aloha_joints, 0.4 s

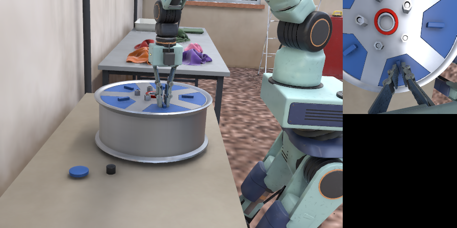R joints -31 45 -61 124 57 47 6, 401 -128 201, 0 -1 -100, -95 -30 1, 11. Torso joints 386. Base. Camera 377 1059 567, 0 -94 -33, -100 -1 5
[-0.542, 0.787, -1.062, 2.159, 0.988, 0.817, 0.099, 0.08, 0.386, 0.000, 0.000, 0.000]

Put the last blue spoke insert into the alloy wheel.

[-0.544, 0.798, -1.061, 2.160, 0.999, 0.820, 0.095, 0.00, 0.384, 0.000, 0.000, 0.000]
